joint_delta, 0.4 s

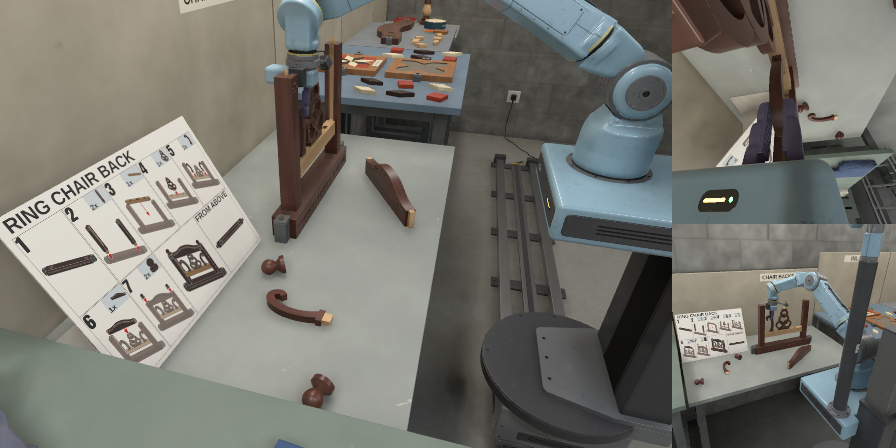R joints -1 54 19 62 -36 77 -93, 708 124 250, 1 4 -100, -100 1 -1, 13. Torso joints 515. Base. Camera 386 1045 573, 22 -82 -53, -96 -27 1

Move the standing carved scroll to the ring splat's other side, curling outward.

R500500500500500500500521
